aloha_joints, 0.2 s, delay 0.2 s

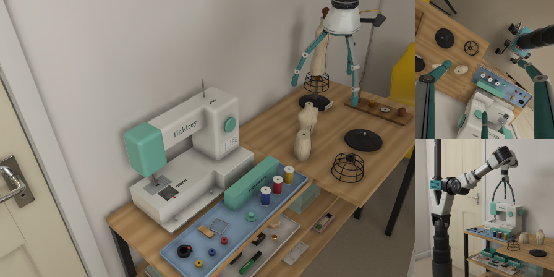R joints -9 124 17 112 -58 81 118, 403 -321 1117, 0 0 -100, 0 100 0, 175, tips 0 -96 200, 83 48 200, -83 48 200. Torso joints 350. Base. Camera 30 503 1592, 58 -56 -59, -72 -69 -6
[-0.164, 2.168, 0.296, 1.953, -1.011, 1.406, 2.059, 1.00, 0.000, -0.096, 0.200, 0.083, 0.048, 0.200, -0.083, 0.048, 0.200, 0.350, 0.000, 0.000, 0.000]

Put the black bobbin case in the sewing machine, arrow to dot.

[-0.179, 2.176, 0.301, 1.944, -1.006, 1.401, 2.055, 1.00, 0.000, -0.096, 0.200, 0.083, 0.048, 0.200, -0.083, 0.048, 0.200, 0.350, 0.011, 0.001, 0.000]
